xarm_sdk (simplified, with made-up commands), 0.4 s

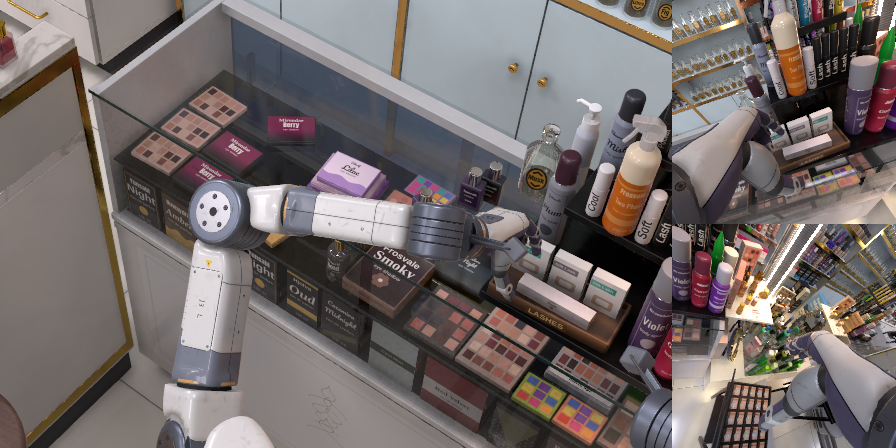R 583 -139 250, 0 0 -100, 100 0 0, 96, tips 15 -12 123, 21 106 124, 4 106 125, -13 107 122, -28 104 102. L 572 271 146, 35 -21 -91, -77 -61 -16, 47, tips 15 -4 125, 15 -89 126, 6 -44 74, -10 -40 66, -21 -39 60. Base. Camera -36 -516 1350, 24 60 -76, 94 -33 4
right.set_servo_cartesian([583.0, -139.2, 250.0, -180.0, 0.0, 90.0])
right.set_gripper_position(850)
right.move_thumb(14.9, -12.0, 123.1)
right.move_index(21.1, 105.6, 124.2)
right.move_middle(3.9, 106.3, 125.3)
right.move_ring(-12.5, 106.7, 121.6)
right.move_little(-28.1, 104.4, 102.2)
left.set_servo_cartesian([571.9, 270.7, 145.8, -170.1, -22.4, -55.3])
left.set_gripper_position(417)
left.move_thumb(15.3, -4.3, 124.5)
left.move_index(15.2, -89.0, 125.8)
left.move_middle(6.2, -43.7, 74.1)
left.move_ring(-9.8, -40.2, 66.3)
left.move_little(-21.4, -39.0, 59.7)
base.move(0.0, 0.0, 0.0)

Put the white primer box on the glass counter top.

right.set_servo_cartesian([582.9, -139.5, 250.0, -180.0, 0.0, 90.0])
left.set_servo_cartesian([622.4, 257.2, 81.6, -170.2, -28.8, -46.1])
left.set_gripper_position(414)
left.move_thumb(15.3, -4.2, 124.5)
left.move_index(15.3, -89.2, 125.8)
left.move_middle(6.2, -43.7, 74.3)
left.move_little(-21.2, -39.0, 59.8)
base.move(-0.2, -0.2, 0.0)
